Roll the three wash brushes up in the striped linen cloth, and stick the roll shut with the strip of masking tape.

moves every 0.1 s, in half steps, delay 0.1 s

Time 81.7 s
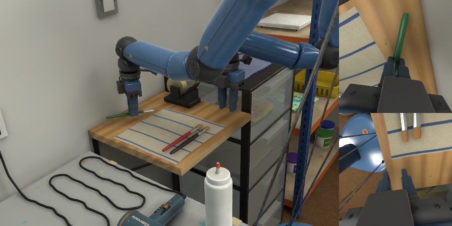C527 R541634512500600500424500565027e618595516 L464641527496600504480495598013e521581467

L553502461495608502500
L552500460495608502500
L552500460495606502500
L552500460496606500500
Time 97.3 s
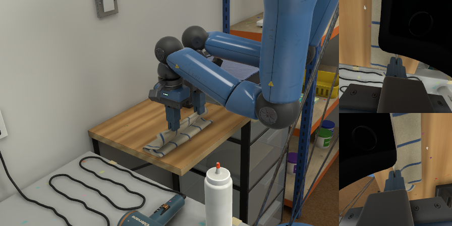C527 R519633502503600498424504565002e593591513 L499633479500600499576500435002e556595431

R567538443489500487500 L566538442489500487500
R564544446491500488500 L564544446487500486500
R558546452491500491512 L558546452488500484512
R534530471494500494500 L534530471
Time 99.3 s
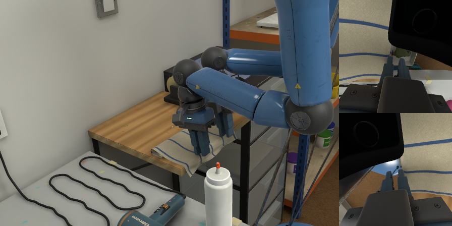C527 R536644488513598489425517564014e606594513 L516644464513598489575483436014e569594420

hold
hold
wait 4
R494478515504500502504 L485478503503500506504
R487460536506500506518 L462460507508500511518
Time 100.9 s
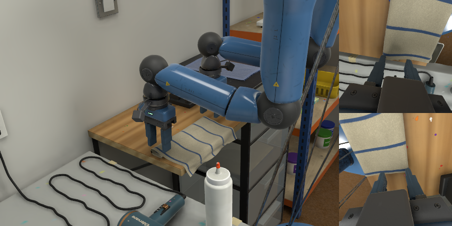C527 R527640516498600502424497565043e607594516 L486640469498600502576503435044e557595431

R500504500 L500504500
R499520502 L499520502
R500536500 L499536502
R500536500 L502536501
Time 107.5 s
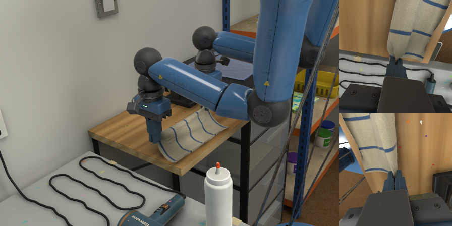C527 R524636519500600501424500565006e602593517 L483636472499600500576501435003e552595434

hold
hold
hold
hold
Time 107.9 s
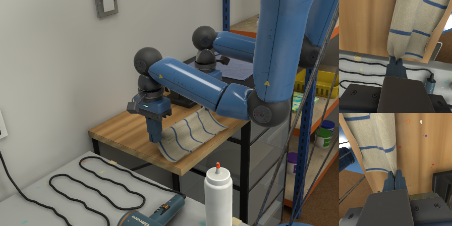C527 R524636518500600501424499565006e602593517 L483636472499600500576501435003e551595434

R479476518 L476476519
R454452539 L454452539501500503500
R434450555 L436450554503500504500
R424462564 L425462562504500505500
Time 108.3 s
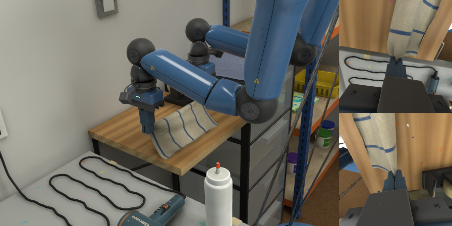C527 R517629524500600501424499565006e596592518 L477629477498600501576502435003e545595437

R420466568 L420466568
R419468570500500500500 L420468568500500500500
R423470567 L423470565497500496500
R430474562 L431474560496500495500
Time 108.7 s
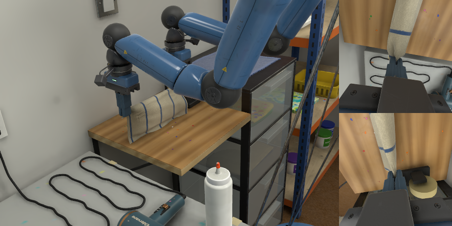C527 R500622539501600500424500565006e578584524 L459622492498600501576503435003e527589449

R444488549 L444486549
R460502535 L459502534
R484524512 L484524512
R509542491 L509542491
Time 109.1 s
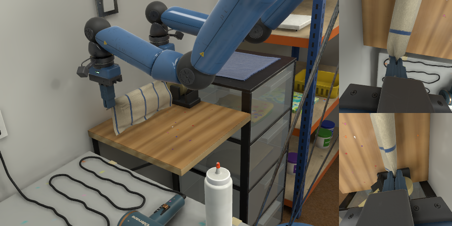C527 R488621549501600500424500565006e565575530 L448621502500600500576500435003e514580459

R530550473 L529550475
R541548466 L541548466
R546548461504500497500 L546548461
R546548461508500493500 L546546461
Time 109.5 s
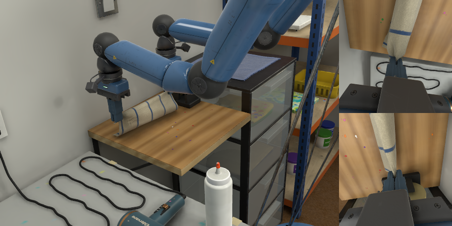C527 R494631544500600501424500565006e571580527 L453631497499600500576501435003e520585455

R540544465512500491500 L540544465
R532540470509500491500 L532540470
R526534478506500494500 L526536478
R520530484502500496516 L520530484501500498519
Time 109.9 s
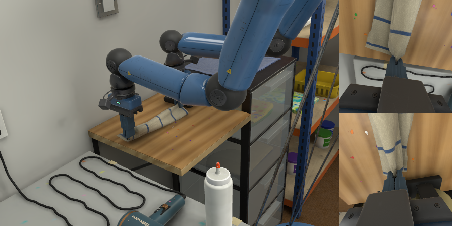C527 R503641536507599508424500565006e578584522 L463641489499600500576501435003e530590448

R511518492500500500500 L512516491
L504504497
hold
hold
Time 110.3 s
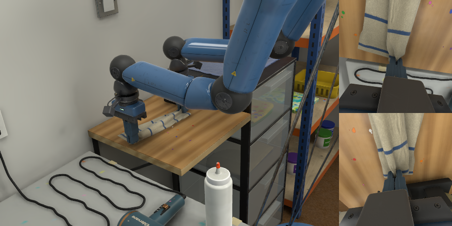C527 R505645535507599508424500565009e581586521 L465644487500600500576500435011e533591445

hold
hold
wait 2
R492474498 L499476511
R478454495497500501497 L497456526
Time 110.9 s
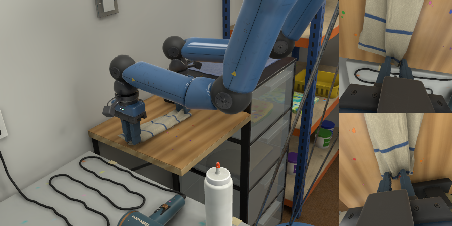C527 R505645535507599508424500565022e581586521 L465644487500600500576500435022e533591445

R444464490493500505500 L493464562
R419488486491500509500 L491488593
R419510486491500509500 L491508593
R435520490492500507500 L493520571
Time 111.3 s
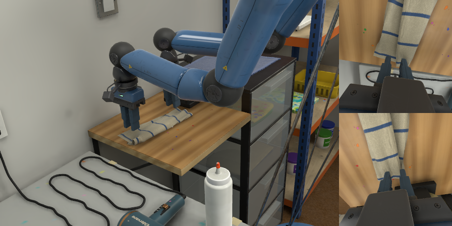C527 R494638532504600504424500565019e571580522 L464638500500600500576500435022e527588453

R464514494 L498516538
L501504510
hold
R504498497499500502503
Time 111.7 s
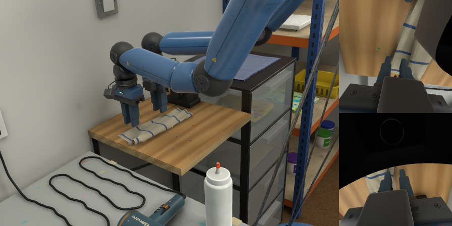C527 R485641531501600500424501565019e564575523 L462641510500600500576500435022e524585458

hold
hold
hold
hold
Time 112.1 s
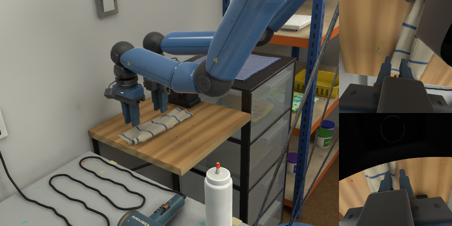C527 R486641531500600500424500565022e565575523 L463641510500600500576500435022e524585458

R493502492499500497492 L495498493
R488504484497500496487 L491498488
R485502481496500495500 L487500486
R488504480496500495484 L487500486
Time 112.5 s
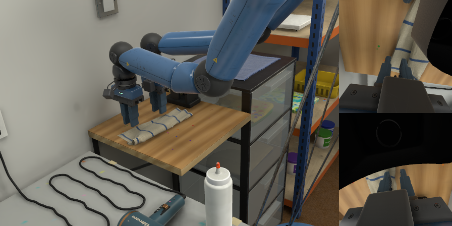C527 R484641530502600499424502565022e562573522 L462641509500600500576500435022e523585458

R487504482496500495500 L488500484
R487506482496500495489 L490500485
R492508486496500495500 L492498489
R496512491497500496500 L495498493
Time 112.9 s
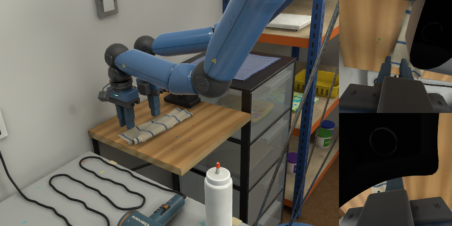C527 R481643525506600496424507565000e556567522 L459641505500600500576500435022e522585457

R497516496497500496500
R499518497 L500500500
R500516500
R502512501499500502513
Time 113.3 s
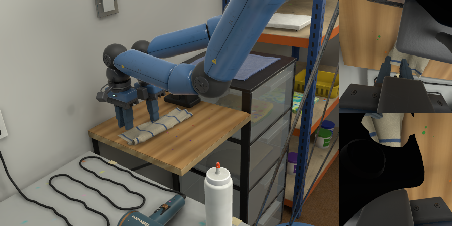C527 R480646524508599494425510565000e551562522 L458641504500600500576500435022e522585456

R500504500
R500502500502500501519
R499502502504500502500
R498502504503500504520
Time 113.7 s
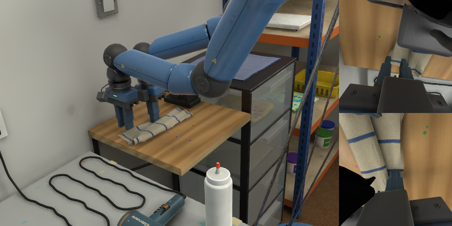C527 R480647524508600494424510565004e551561522 L458641504500600500576500435022e522585456

R498504504
R498504504502500501506
hold
R502502501502500501500
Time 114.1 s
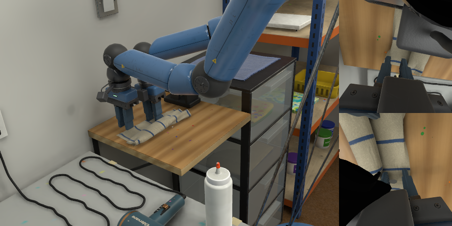C527 R480647524506600495424507565030e552562522 L458641504500600500576500435022e522585456

R502490501503500504500
R503476504504500505493 L501500503
R508474515504500505500 L510498510
R513480530504500505491 L519498519
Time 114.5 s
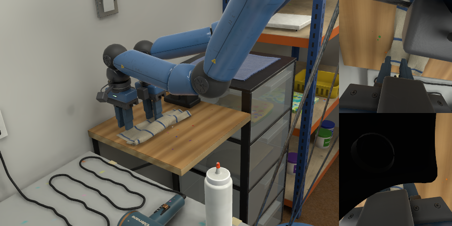C527 R480645525503600498424504565030e555567521 L458641505500600500576500435022e522585456

R517484539 L522500523
R517488536504500502500 L519500524
R509494521 L512500516
hold
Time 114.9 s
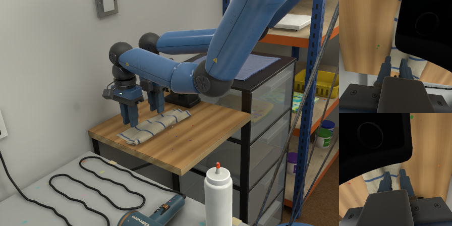C527 R483641532501600500424500565021e561572523 L462641509500600500576500435022e524585458

hold
R498498499
hold
hold
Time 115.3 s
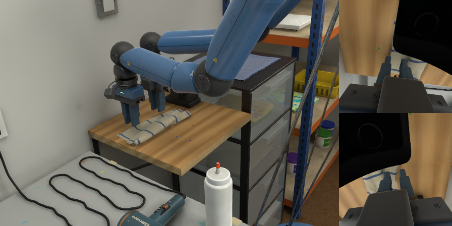C527 R483641533501600501424500565021e562573524 L463641510500600500576500435022e524585458

hold
R510502503496500498493
R519504506496500495487
R522506505496500495500
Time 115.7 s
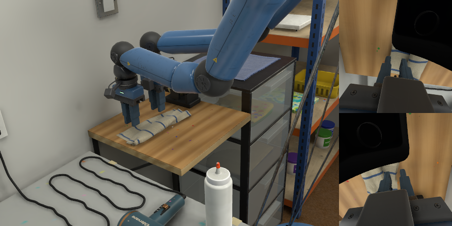C527 R484641533501600500424501565021e562573524 L463641510500600500576500435022e524585458

R522504505494500494484
R522506505494500494500
R520510504497500494500
R515516501497500494500
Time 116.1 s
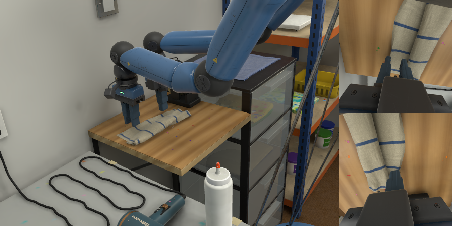C527 R489642535505600496424507565000e564575525 L463641510500600500576500435022e524585458

R507520499
R503522499498500499500
R503518499498500499513
R500508500500500500500
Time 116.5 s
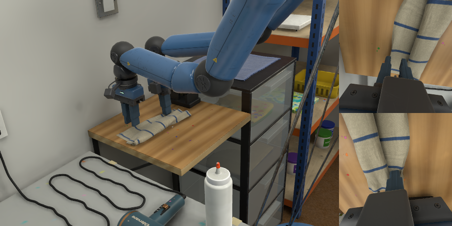C527 R491647535508599494424510565000e564574526 L463641510500600500576500435022e524585458

R499502502502500501519
R499504502503500504500
R498504504503500504505
hold
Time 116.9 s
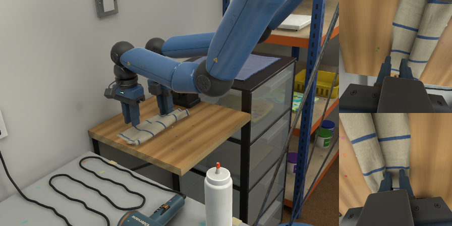C527 R491647535507600494424509565018e564574526 L463641510500600500576500435022e524585458

R499502502
R500488500503500504500
R497476501506500506497
R484474496506500506500
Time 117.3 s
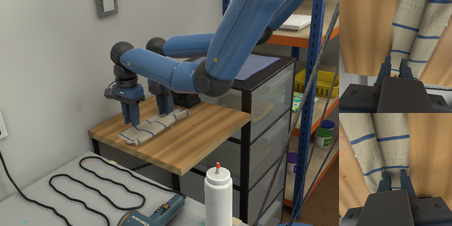C527 R490646535505600496424506565023e565576525 L463641510500600500576500435022e524585458

R472480494504500505500
R464484494504500505500
R465488493503500504500
R480492496
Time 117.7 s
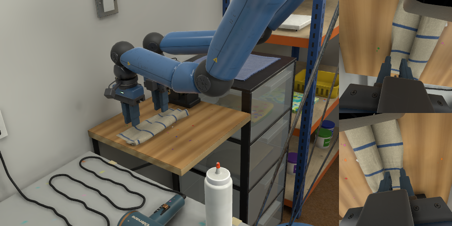C527 R485642534501600500424501565020e563574524 L463641510500600500576500435022e524585458

R494496499
hold
hold
hold
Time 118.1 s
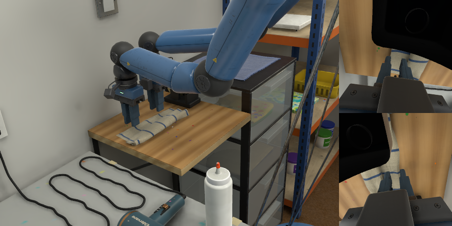C527 R482641534501600500424500565020e561572524 L463641510500600500576500435022e524585458

hold
R500518500 L494518503
R500534500 L489534508
R500534500 L492534507
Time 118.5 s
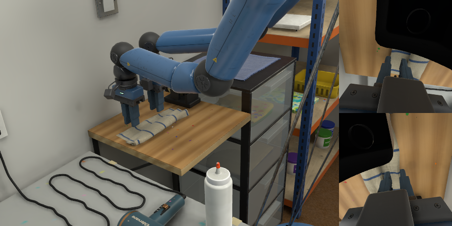C527 R482642534501600500424500565020e560571524 L462642510500600500576500435022e523585459

R500524500 L495524504
R500512500 L499512502
hold
R503504499500500500490 L500502500500500500490
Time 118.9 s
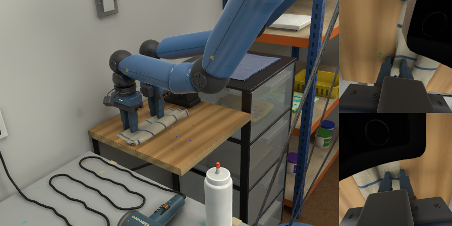C527 R482648534500600500424500565020e559570524 L461648511500600500576500435022e522584460

R500504500500500500490 L500504500500500500490
R500504500500500500490 L500504500500500500490
R503504499500500500492 L500502500500500500491
R503504499501500498495 L500502500500500500494
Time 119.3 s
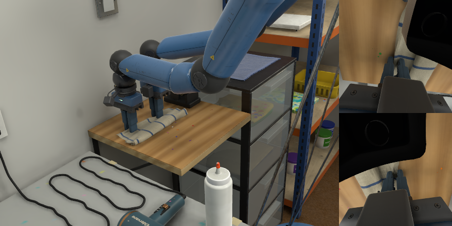C527 R482648534500600500424500565010e559570524 L461648511500600500576500435012e522584460

R502504501501500498495 L500502500500500500494
R502504501500500500495 L500502500500500500494
L500502500500500500495
hold
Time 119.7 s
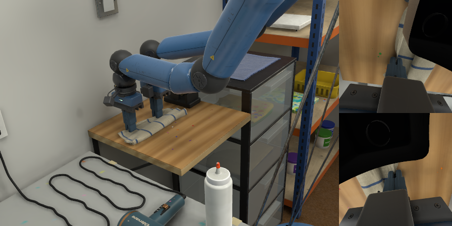C527 R482648534500600501424500565002e559570524 L461648511500600500576500435003e522584460

R500504500501500498495
hold
hold
hold
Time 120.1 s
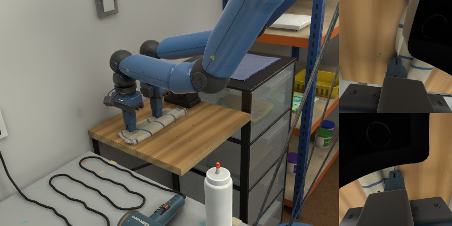C527 R482648534500600501424500565002e559570524 L461648511500600500576500435002e522584460

R502504501
hold
hold
R504482497502500501500 L504480497502500501500
R508462493503500504500 L509460491503500504500
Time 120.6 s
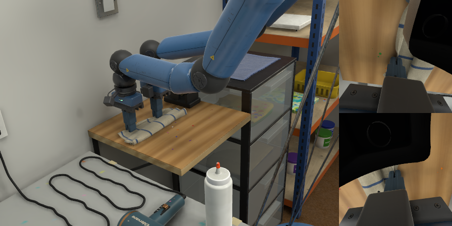C527 R482647534500600501424500565002e559570524 L461647511500600500576500435002e522584460

R518460484507500508500 L518460484507500508500
R528470479509500512500 L529472477509500512500
R531490476509500512500 L536490472511500513500
R529506477509500509512 L533506473508500511512
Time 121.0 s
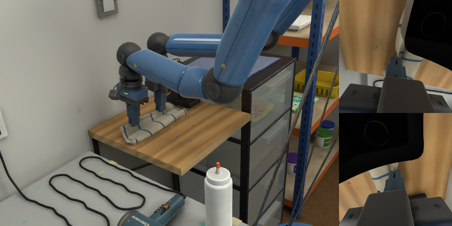C527 R486641531494600505424492565002e569578521 L464640508494600505576508435002e529589454

R517510486506500506500 L518510483504500505500
L505504496502500501500
hold
hold
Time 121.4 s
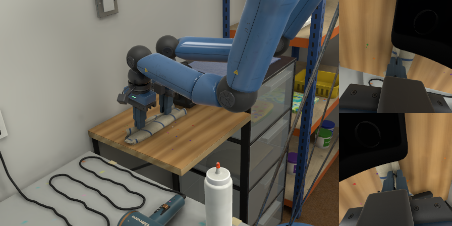C527 R490641528489599510425485564009e576583519 L469641504489599509575514435002e536592448

hold
R502498496497500496500 L504498497497500496500
R507496492483500482500 L508498493484500482500
R513496489471500466500 L512498491473500467500
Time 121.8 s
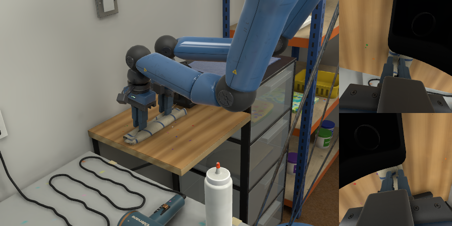C527 R490641527492599507424490565014e575583519 L470641504492599507575510435014e536592448

R517504486471500466500 L516504488469500465500
R519510485477500471500 L518510484475500471500
R515506490486500483500 L514506487486500483500
hold
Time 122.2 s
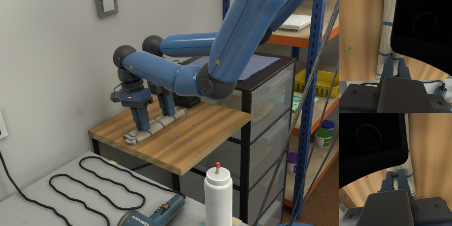C527 R493643525514598489425518564014e564575523 L472643501514598488574482436014e526587457

hold
R501498498
hold
R499496502
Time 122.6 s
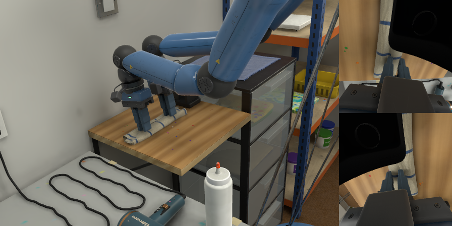C527 R494642524516598487426521564014e563574523 L474642500516598486574479436014e525586457

R507470504500500504500
R518444510500498512504
R530438516503496520500
R540442522505496528500
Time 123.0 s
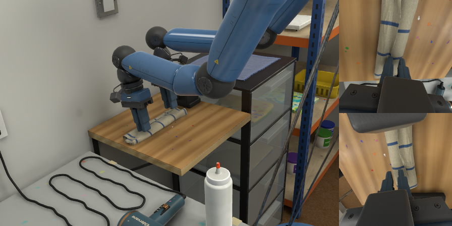C527 R496634526510599488424516563014e568578523 L473643501516598486574479436014e525586457

R547446526505496532500
R556444531507494538500
R564438537508492543506
R573440542509492550500
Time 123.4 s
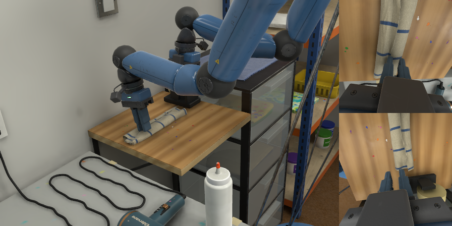C527 R507622532484598492421492560023e588589523 L473642501516598486574479436014e525586457

R580446546512492557504
R583456548517492561500
R583466548518492562500
R552490538514496546500
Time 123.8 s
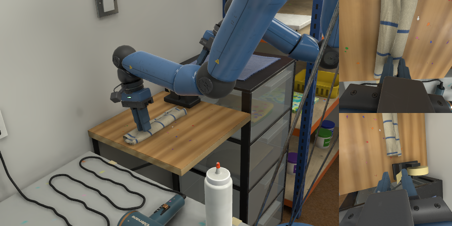C527 R524611542444583499429453552028e620595517 L473642501516598486574479436014e525586457

R511514522509500525500
R491518509
R494508503501500503500
hold
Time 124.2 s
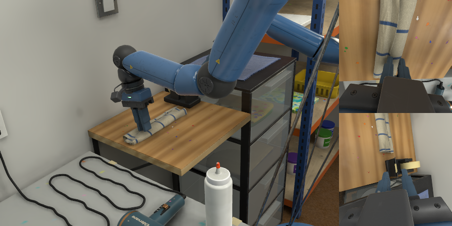C527 R528613546431572503438439549028e636594509 L473642501516598486574479436014e525586457

hold
hold
hold
hold
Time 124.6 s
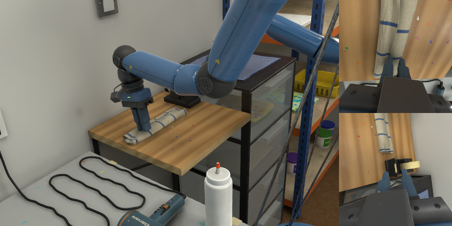C527 R528612546431572503438438549028e636594509 L473642501516598486574479436014e525586457

R487514500
R475526500
R472528501
R477526501
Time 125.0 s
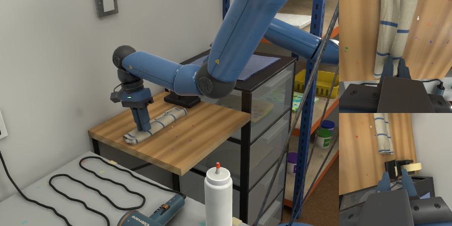C527 R524616546431572503438439549028e635594510 L473642501516598486574479436014e525586457

R487516500
hold
hold
R500500500500500500472
R500500500
